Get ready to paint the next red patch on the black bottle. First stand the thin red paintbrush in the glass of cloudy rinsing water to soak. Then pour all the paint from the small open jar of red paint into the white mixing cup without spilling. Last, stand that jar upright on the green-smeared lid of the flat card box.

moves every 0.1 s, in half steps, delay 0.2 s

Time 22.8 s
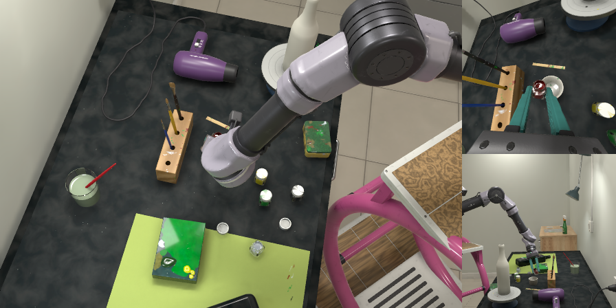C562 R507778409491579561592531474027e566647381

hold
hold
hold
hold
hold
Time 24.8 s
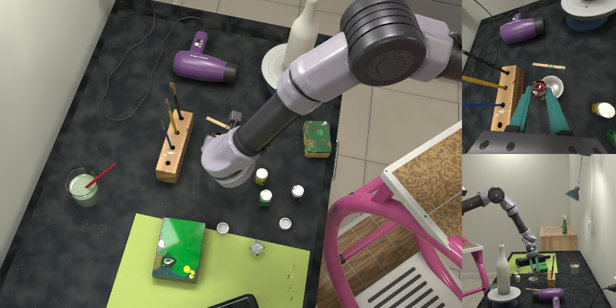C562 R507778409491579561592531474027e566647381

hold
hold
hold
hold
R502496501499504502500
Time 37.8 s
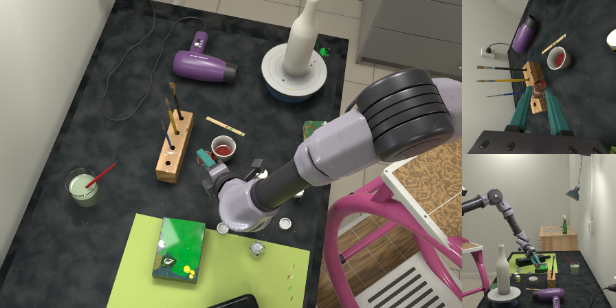C562 R500772393464558573547579460027e572651349

R485498442521450469500
R486498440523450469500
R486498440525450470500
R486500438525450470500
R486500440527450472500
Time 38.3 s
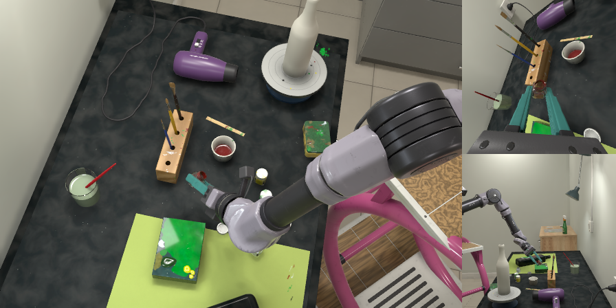C562 R495772378450558565578563503027e575650343

R484502437528448475500
R484504437528448475500
R485504436528448475500
R487504436528450475500
R487506436527450477500
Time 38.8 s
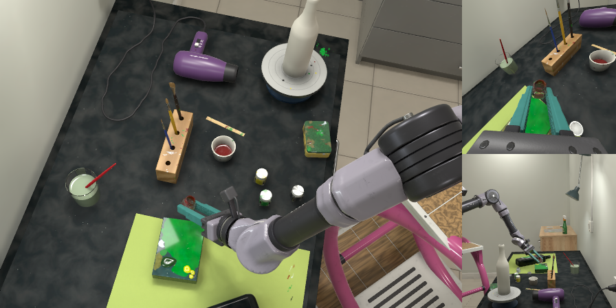C562 R491773362438558553578536552027e579652335

R488514439527452477500
R489524445524456480500
R493542467516472488500
R499556487506488493500
R501548498
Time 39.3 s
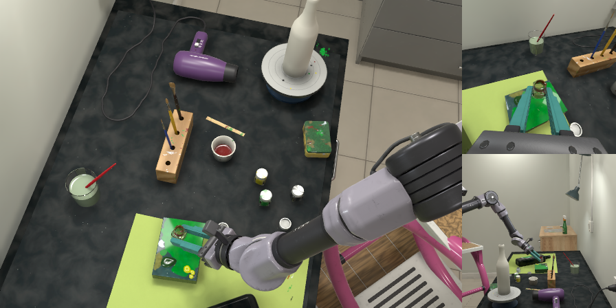C562 R487776346431561539552504585027e581655329

R502528499
R502512499499500502500
R502506501
hold
hold
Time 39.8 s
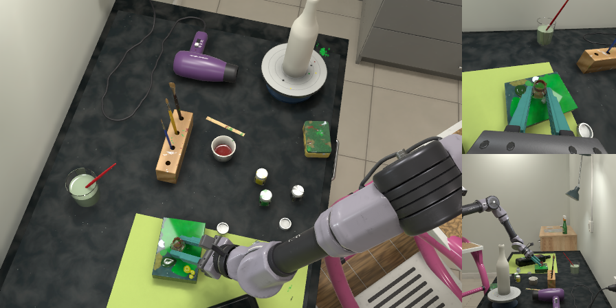C562 R487787345431562537547500588027e579663328

hold
hold
hold
hold
hold
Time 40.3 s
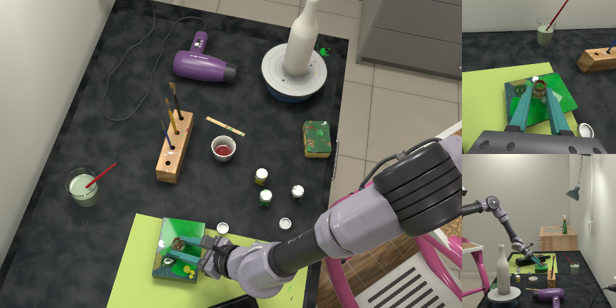C562 R487787345430561538548500588027e579664328

hold
hold
hold
hold
hold
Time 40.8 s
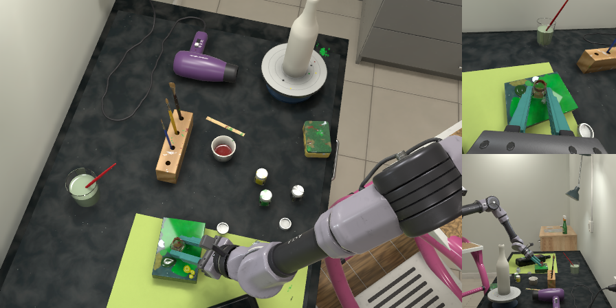C562 R487787345430561538548500588027e579664328

hold
hold
hold
hold
hold
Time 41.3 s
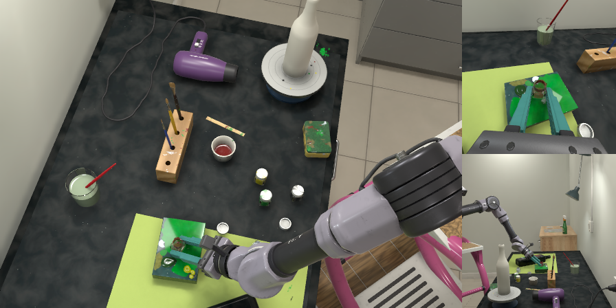C562 R487787345430561538548500588027e579664328

hold
hold
hold
hold
hold
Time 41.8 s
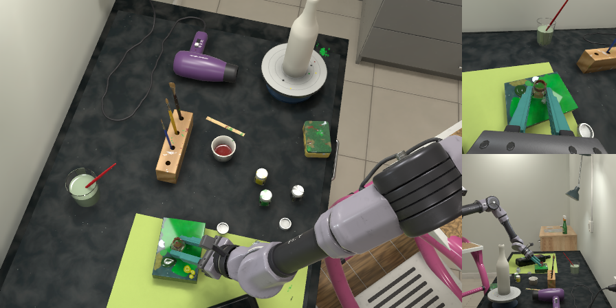C562 R487787345430561538548500588027e579664328

hold
hold
hold
hold
hold
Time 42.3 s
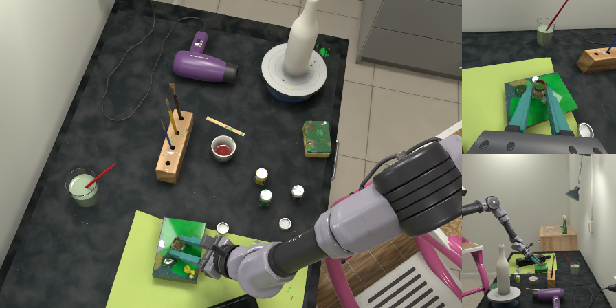C562 R487787345430561538548500588027e579664328

hold
hold
hold
hold
hold
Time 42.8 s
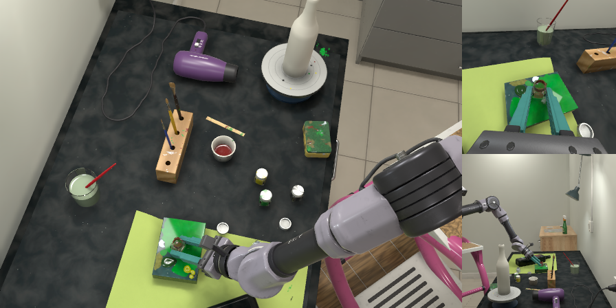C562 R487787345430561538548500588027e579664328

hold
hold
hold
R502498501
hold
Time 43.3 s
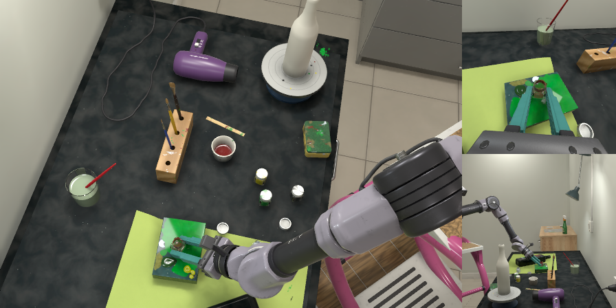C562 R487787345430561538548500588027e579664328

hold
hold
hold
hold
hold
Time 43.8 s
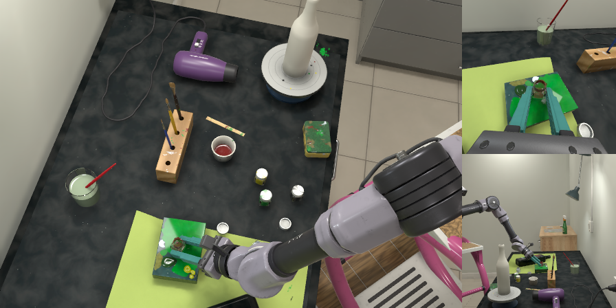C562 R487787345430561537547500588027e579664328

hold
R502498501500500500533
hold
hold
hold
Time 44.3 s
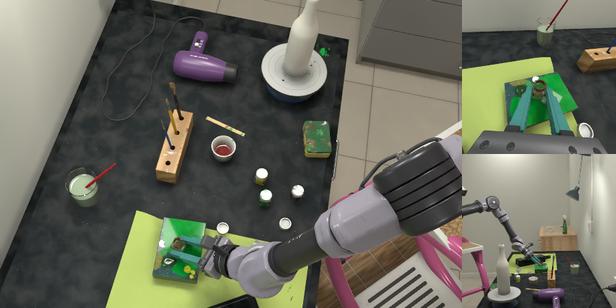C562 R487787345430561537547500588027e579664328

hold
hold
R502494499
R505490497
R509482496
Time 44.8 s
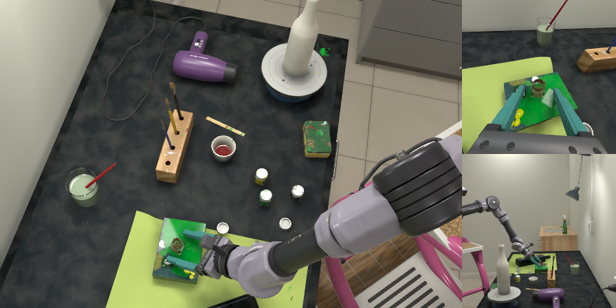C562 R487787345431561537547500588060e579664328

R517468492
R522452488
R532436484
R534428483
R532434482
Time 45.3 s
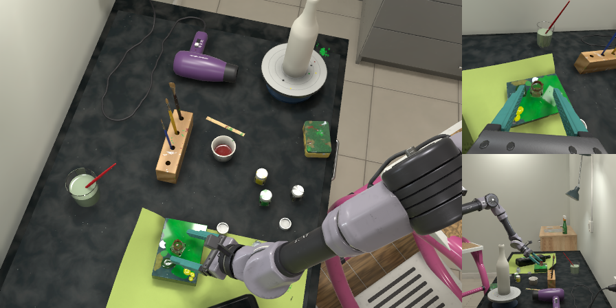C562 R490781343430561537547500588060e582658327

R526446489
R519462493
R512476495
R507488498
hold
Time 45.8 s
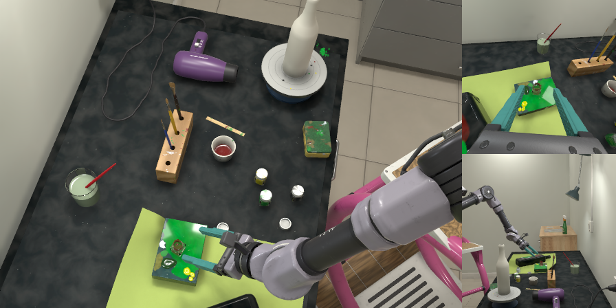C562 R497767339430561537547500588060e589644326

hold
hold
hold
hold
hold
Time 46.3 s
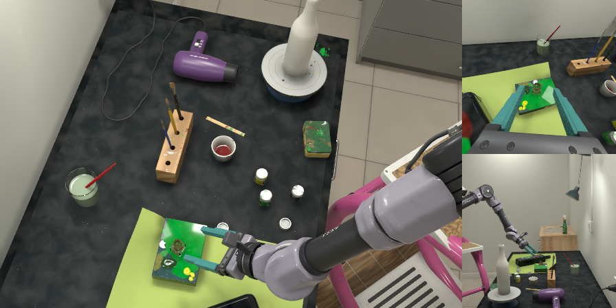C562 R497765339430561537547500588060e589642326

hold
hold
hold
hold
hold
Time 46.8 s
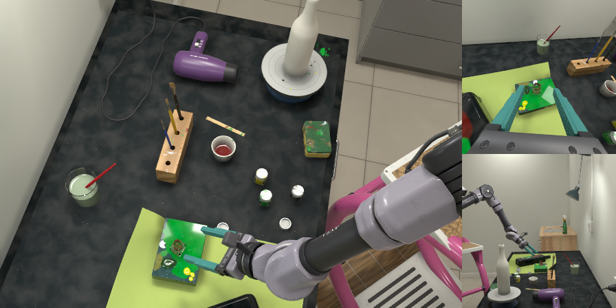C562 R497765339431561537548500588060e589642326

hold
hold
hold
hold
hold
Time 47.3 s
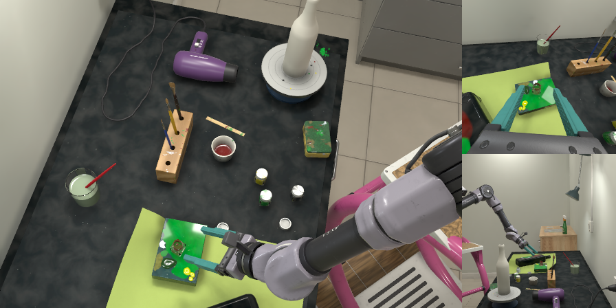C562 R497765339431561537548500588060e589642326

hold
hold
hold
hold
hold
